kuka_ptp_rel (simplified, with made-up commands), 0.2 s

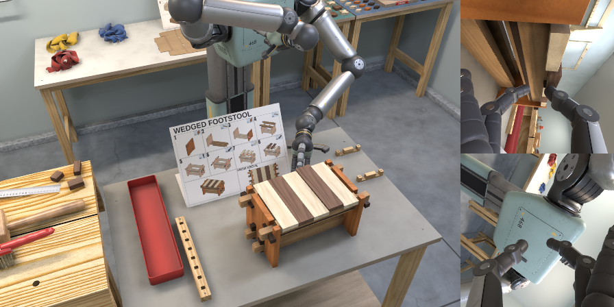R joints 134 34 -121 114 -28 104 7, 266 -108 1371, -93 8 -35, -34 -51 79, 27, tips 0 -23 145, 23 101 131, 0 21 146, -23 102 129. L joints 47 20 -101 94 36 -19 -133, 556 -169 1008, 68 -73 -9, 5 -8 100, 21, tips 0 20 145, 23 -94 136, 0 -19 147, -23 -95 136. Torso joints 846. Base. Camera 1312 -945 1995, -64 42 -65, 57 82 -3

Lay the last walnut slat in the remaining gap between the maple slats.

R: GRIP(27.0)
L: PTP_REL {A1 0.33, A2 -0.38, A3 0.36, A4 -0.94, A5 -0.69, A6 0.27, A7 0.73}
L: GRIP(20.9)
L: SET_index({index_x 0.0, index_y -2.0, index_z -1.8})
L: SET_ring({ring_x 0.0, ring_y -2.4, ring_z -2.2})
